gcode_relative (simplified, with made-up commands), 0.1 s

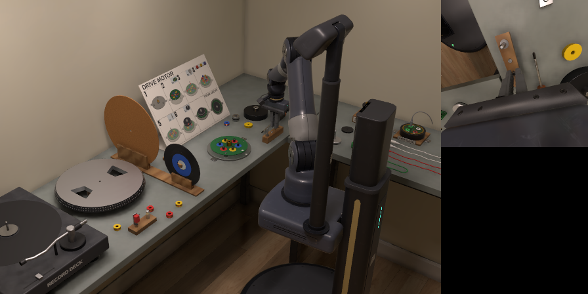R 362 -340 54, 0 0 -100, 100 -6 0, 8. Base. Camera -624 1637 1261, 46 -72 -51, -84 -54 0

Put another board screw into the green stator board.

G91 G1 X11.6 Y13.2 Z4.4 A0.0 B0.0 C3.4 S0.0
